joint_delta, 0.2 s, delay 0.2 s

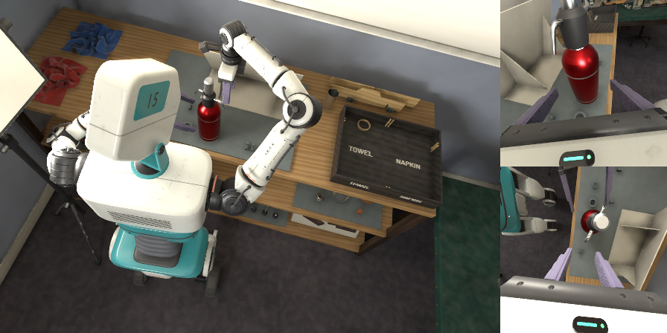R joints 144 28 -122 91 135 -90 144, 435 -157 342, 1 1 -100, 100 -9 1, 56. L joints 39 34 -40 115 76 -64 158, 452 -14 146, 20 -80 -56, -97 -23 0, 128. Torso joints 360. Base. Camera -316 -244 1271, 46 -3 -89, 14 -98 10

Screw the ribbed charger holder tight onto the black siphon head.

R547568493585499488518500 L481557541525558492472500 B500500500
